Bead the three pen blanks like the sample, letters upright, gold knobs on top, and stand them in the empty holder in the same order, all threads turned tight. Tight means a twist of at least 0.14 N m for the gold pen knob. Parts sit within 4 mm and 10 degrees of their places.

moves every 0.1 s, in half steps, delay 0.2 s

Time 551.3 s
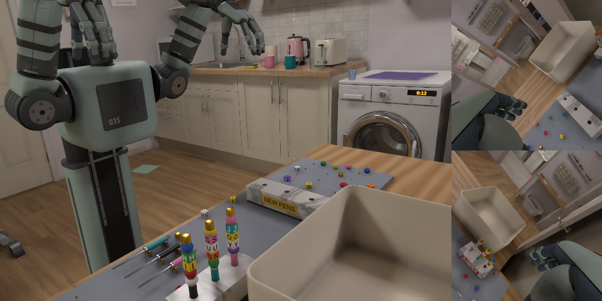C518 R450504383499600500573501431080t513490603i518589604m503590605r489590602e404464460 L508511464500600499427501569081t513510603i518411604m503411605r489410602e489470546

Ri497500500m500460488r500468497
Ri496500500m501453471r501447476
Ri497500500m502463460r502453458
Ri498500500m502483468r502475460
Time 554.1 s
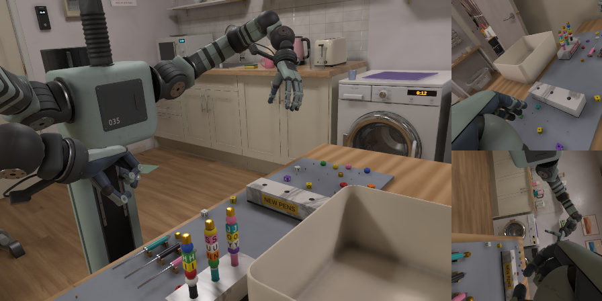C518 R457563385554583514519471594005t515526589i516550590m505537562r492534555e384508395 L534547483468594487463500593081t513510603i518411604m503411605r489410602e513507574

R506564504483436484500
R508566503483436484500
R509566505483436484500e574550515
R509558505484442485500e569530522
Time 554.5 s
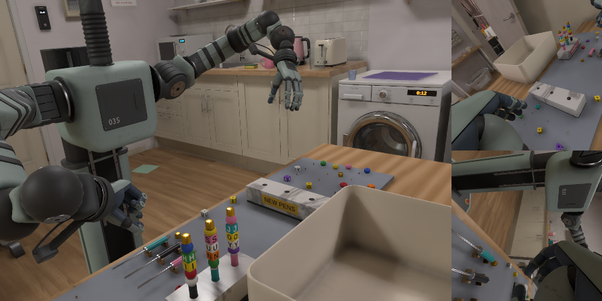C518 R458577385554578531470484594008t515525590i515554591m505537563r492534556e392530392 L534547483468594487463500593081t513510603i518411604m503411605r489410602e513507574

R506542504488452488500e558520523
R504526503492470493500e541516516 L496498502
R499510503496488495500
R496502502497496499500
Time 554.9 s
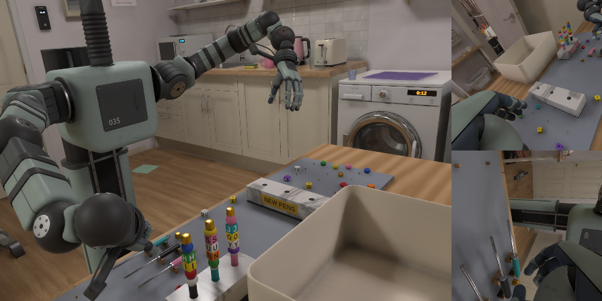C518 R460589386547576545433497574008t515525590i515554591m505537563r492534556e405538395 L534548483468594487463500593081t513510603i518411604m503411605r489410602e513507574

hold
hold
hold
hold
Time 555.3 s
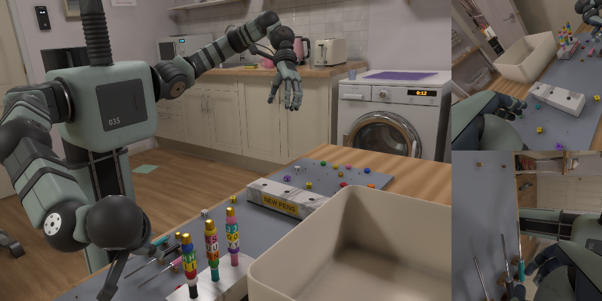C518 R460591386545576546429500570008t515525590i515554591m505537563r492534556e407539396 L534547483468594487463500593081t513510603i518411604m503411605r489410602e513507574

R497498504 L496498502
hold
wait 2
R509502522
R519506540500496500500
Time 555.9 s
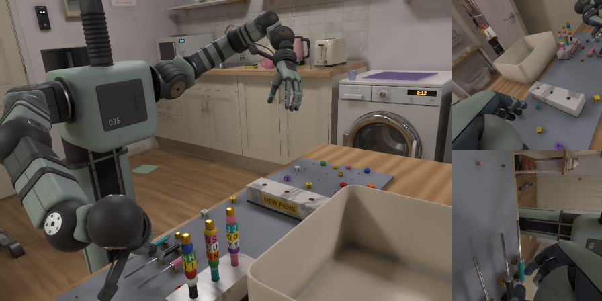C518 R460591386545577546429500570008t515525590i515554591m505537563r492534556e407539396 L534547483468594487463500593081t513510603i518411604m503411605r489410602e513507574

R519514540
R512520525499498498500
R503526512
R500524504
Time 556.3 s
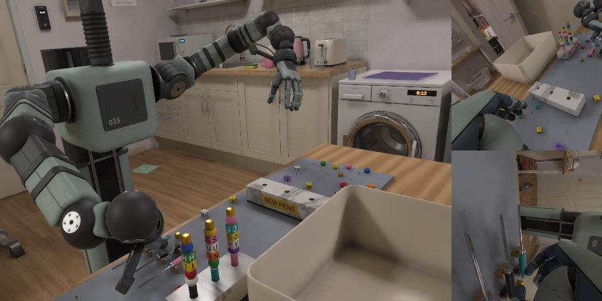C518 R464593393544577547427500569008t515525590i515554591m505537563r492534556e409538397 L534547483468594487463500593081t513510603i518411604m503411605r489410602e513507574

R497516504
R496504502
hold
Rt500501501i500499501
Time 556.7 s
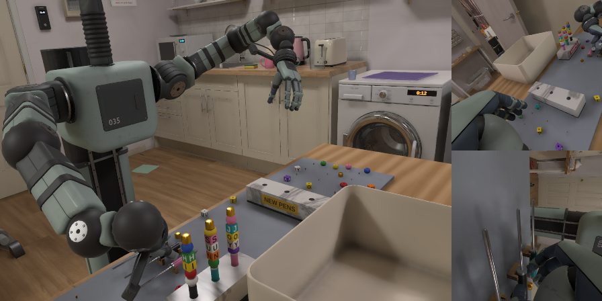C518 R464597394545576547427500569007t515525590i515554591m505537563r492534556e410540398 L534547483468594487463500593081t513510603i518411604m503411605r489410602e513507574

Rt500505501i500496501
Rt500504500
Ri501495500
Rt500497499i501494499
Ri501494500
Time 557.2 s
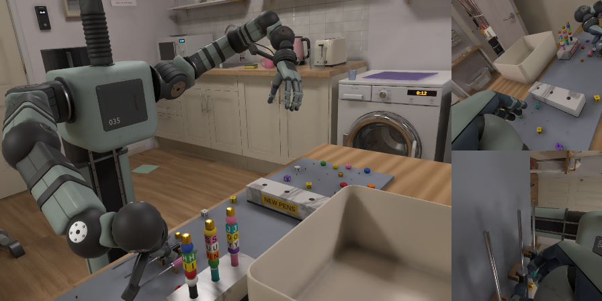C518 R464598393544576547427500569003t514528591i515551592m505537563r492534556e410541398 L534548483468594487463500593081t513510603i518411604m503411605r489410602e513507574

Rt500501499i500498499m500500499
Rt501506498i500498498m500500498r500500498
Rt501506498m500500497
Rt501506498i501497498r500500497
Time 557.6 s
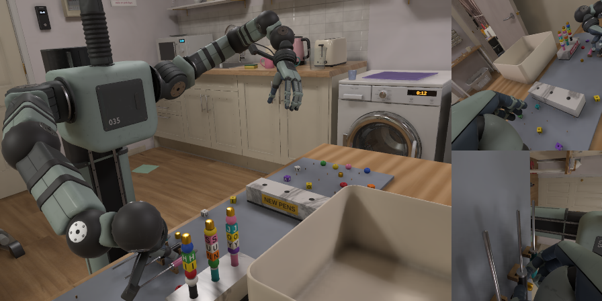C518 R464598394544576547427500569004t514526590i516547592m505537562r492534556e410541398 L534547483468594487463500593081t513510603i518411604m503411605r489410602e513507574

Rm500500497
Rr500500498
Rt500504499m500500497r500500498
R496496502
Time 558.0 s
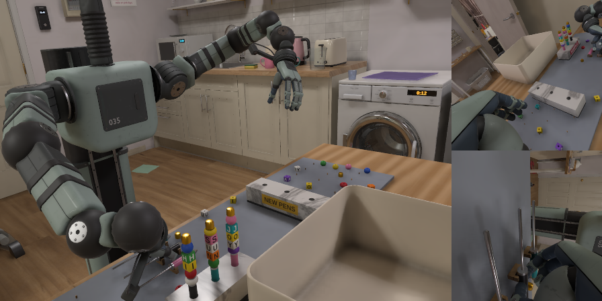C518 R464598393545576547427500569002t515528590i516548592m505537559r492534553e410541398 L534547483468594487463500593081t513510603i518411604m503411605r489410602e513507574

R496486502i500496498m500500497r500500498
R498472501r500500498
R502456504501502502500m500500498
R507448505504506505500t501504498m500501498r500501498
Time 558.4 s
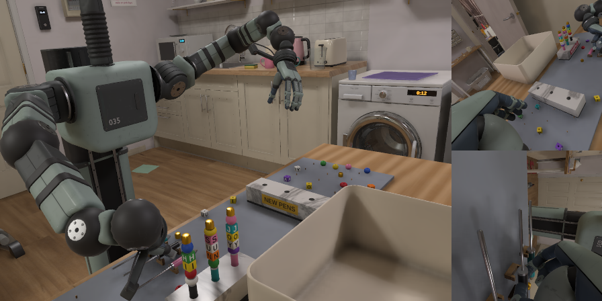C518 R464596393545576547427500569002t514528590i516548592m505537556r492534551e410540398 L534547483468594487463500593081t513510603i518411604m503411605r489410602e513507574

R512454507516522515500
R515466508526538527500
R518474509534546533500
R520476510534548535500r500501499
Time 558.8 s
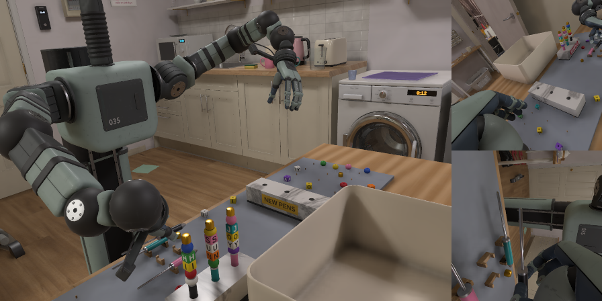C518 R466586394544576548436489576002t515528590i515548592m505538554r492535548e409535397 L534547483468594487463500593081t513510603i518411604m503411605r489410602e513507574

R520478510534548535500
R523476511534548533500
R523478511534548533500
R524476513532548534500
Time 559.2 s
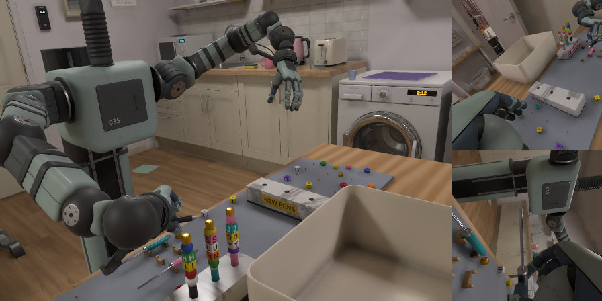C518 R471581396541575552473456586002t515528590i515548592m505538554r492536547e406537396 L534547483468594487463500593081t513510603i518411604m503411605r489410602e513507574

R526478512532548534500t500505498i501495497
R527480514534548533500m500500499
R528484513534548533500
R531484514534548533500
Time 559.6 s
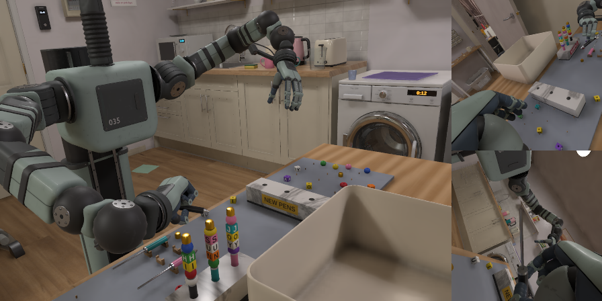C518 R477577399541573555516435575002t515528590i515548592m505538554r492536547e398538393 L534547483468594487463500593081t513510603i518411604m503411605r489410602e513507574

R539484517534548533500r500501499
R547486519534548533500
R556488524534548533500
R561490526534548533500
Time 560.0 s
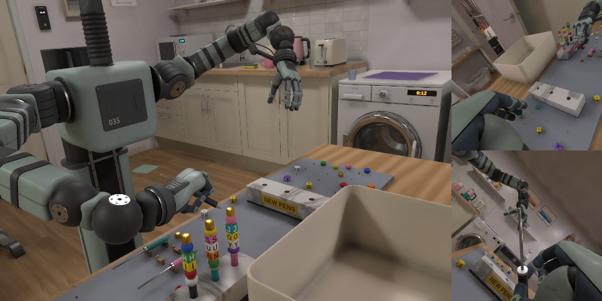C518 R485574402542570558555430545002t515528590i515548592m505538553r492536547e389541391 L534547483468594487463500593081t513510603i518411604m503411605r489410602e513507574

R565494529534548533500
R569498529532548534500
R571500532532548534500
R573502531532548534500
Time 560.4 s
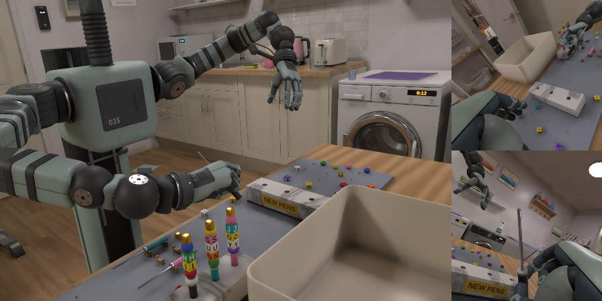C518 R499572408545567559581441504002t515528590i515548591m505538553r492537546e388543391 L534547483468594487463500593081t513510603i518411604m503411605r489410602e513507574

R573504531532548534500e555504513
R576506532532548534500e569504520
R584510537532550534500
R591512536531548532500
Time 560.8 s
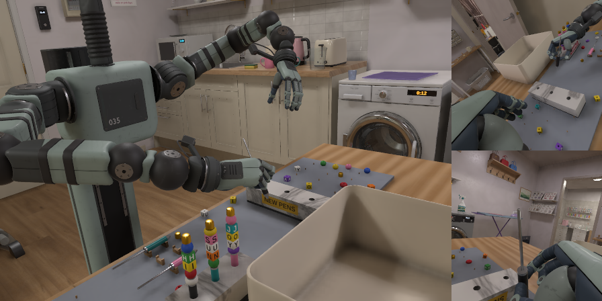C518 R515573415549565559587468463002t515528590i515548591m505538553r492537546e397543393 L534547483468594487463500593081t513510603i518411604m503411605r489410602e513507574

R576512532526538525500
R553510523518528518500
R525504510509514509500
hold
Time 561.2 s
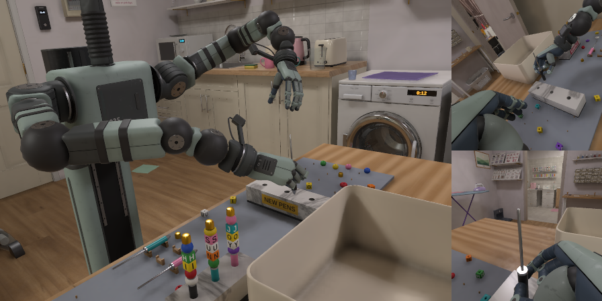C518 R532576422552564556575496434002t515528590i515548591m505538553r492537546e416542401 L534548483468594487463500593081t513510603i518411604m503411605r489410602e513507574

R497498499500502500500
hold
hold
R513500498
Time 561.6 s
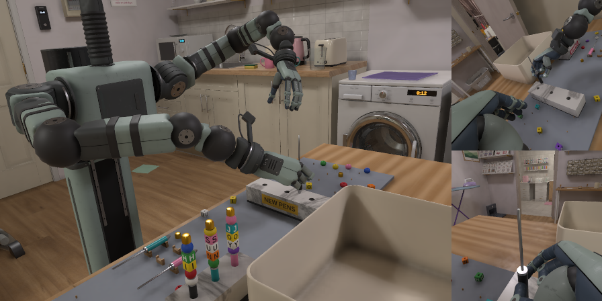C518 R534577422553564556572500431002t515528590i515548591m505538553r492537546e420541404 L534547483468594487463500593081t513510603i518411604m503411605r489410602e513507574

R524500495498500501500
R529500495
R522500496
R510504497
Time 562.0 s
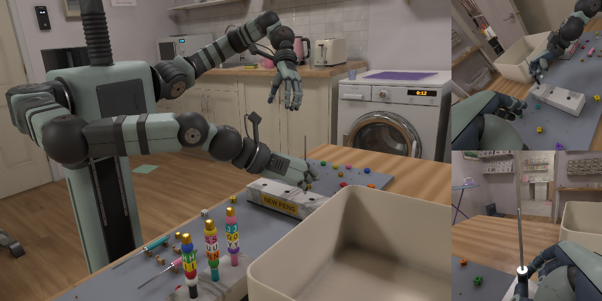C518 R538577422553565555572500431002t515528590i515548591m505538553r492537546e423541406 L534547483468594487463500593081t513510603i518411604m503411605r489410602e513507574

R501508497
R497516499500500500500
R496520500
R496522502
